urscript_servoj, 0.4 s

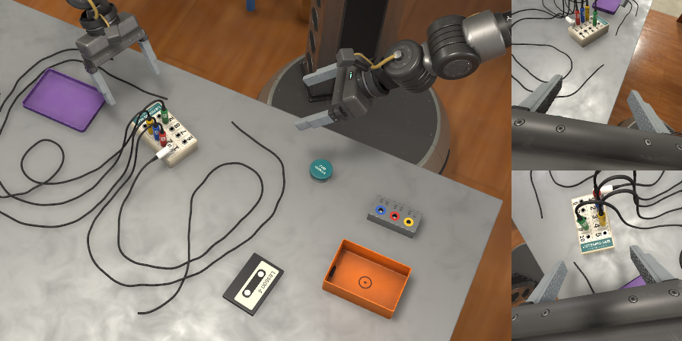R joints 42 116 -86 119 -17 14 65, 278 -574 98, 45 27 -85, 52 -86 0, 95. L joints 88 -9 -110 87 -18 7 -105, 393 -267 125, -22 -77 -61, -93 35 -11, 98. Torso joints 717. Camera 1243 -544 1395, -49 11 -86, 18 98 2
servoj([0.7393, 2.0234, -1.5021, 2.0712, -0.3006, 0.2383, 1.1428]) # right
rq_move(35) # right
servoj([1.5348, -0.1530, -1.9206, 1.5209, -0.3139, 0.1248, -1.8303]) # left
rq_move(28) # left
set_torso([0.717])

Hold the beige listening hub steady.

servoj([1.3033, -0.1998, -1.9203, 1.4646, -0.1784, -0.0749, -1.8112]) # left
